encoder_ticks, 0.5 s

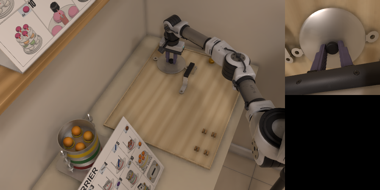R joints 62 85 -89 42 -94 87 -113, 766 -456 891, 0 0 -100, 100 6 0, 25. Torso joints 685. Base. Camera 338 536 1954, 33 -54 -78, -88 -47 -5
2754,3015,1040,2527,974,3038,757,25,685,0,0,2048

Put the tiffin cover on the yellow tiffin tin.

2766,3050,1052,2559,989,3073,788,0,685,0,0,2048
